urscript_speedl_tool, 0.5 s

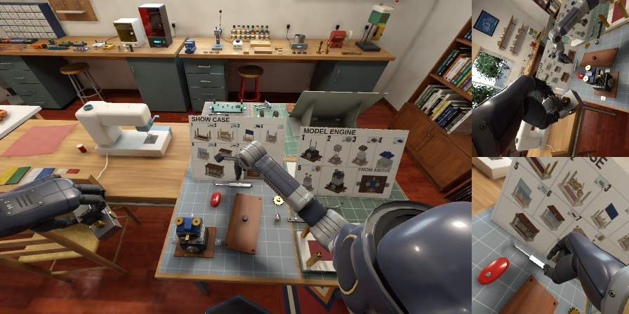R 6 623 479, -10 99 -11, -9 10 99, 4, tips 15 33 122, 16 61 124, 6 43 74, -10 41 65, -21 39 59. L -307 356 179, -12 93 35, -72 16 -68, 30, tips 15 -23 124, 23 -69 125, 6 -69 125, -10 -43 56, -22 -42 51. Base. Head -20 47. Camera 721, 0 73 68, 100 0 0

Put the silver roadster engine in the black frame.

speedl(in_tool([0.004, 0.025, 0.077, 0.05, 0.01, 0.17]), a=5) # right
rq_move(215) # right
set_thumb([0.000, 0.000, 0.000]) # right
set_index([0.000, 0.000, 0.000]) # right
set_middle([0.000, 0.000, 0.000]) # right
set_ring([0.000, 0.000, 0.002]) # right
set_little([0.000, 0.000, 0.000]) # right
speedl(in_tool([0.001, 0.000, -0.001, 0.00, 0.00, 0.00]), a=5) # left
rq_move(214) # left
set_thumb([0.000, 0.000, 0.000]) # left
set_index([0.000, 0.000, 0.000]) # left
set_middle([0.000, 0.000, 0.000]) # left
set_ring([0.000, 0.000, 0.000]) # left
set_little([0.000, 0.000, 0.000]) # left
set_base([0.000, 0.000, 0.000])
set_head([0.00, 0.00])
